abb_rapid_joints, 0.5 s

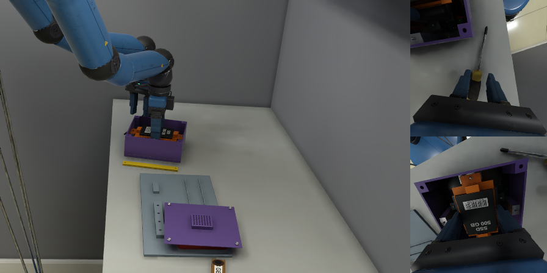R joints -27 27 57 -2 -84 69, 538 8 62, 3 -2 -100, 67 74 0, 76. L joints -3 28 54 0 -82 32, 587 186 52, 1 0 -100, -49 87 0, 38. Torso joints 842. Base. Camera -376 -1257 735, 61 69 -40, 78 -62 11
T_ROB_R: MoveAbsJ [-26.6,27.3,56.9,-1.6,-83.7,68.9], vmax, fine, tool0;
T_ROB_R: g_MoveTo 76.0;
T_ROB_L: MoveAbsJ [-3.4,27.9,54.1,-0.2,-81.9,32.4], vmax, fine, tool0;
T_ROB_L: g_MoveTo 37.7;
Set_torso [842.5];
Set_base [0.0,0.0,0.0];

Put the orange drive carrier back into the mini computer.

T_ROB_R: MoveAbsJ [-26.2,27.0,57.1,-0.9,-83.9,68.6], vmax, fine, tool0;
T_ROB_R: g_MoveTo 66.3;
T_ROB_L: MoveAbsJ [-3.3,28.3,53.7,-0.2,-82.0,32.4], vmax, fine, tool0;
Set_torso [840.7];
Set_base [0.1,0.1,0.0];
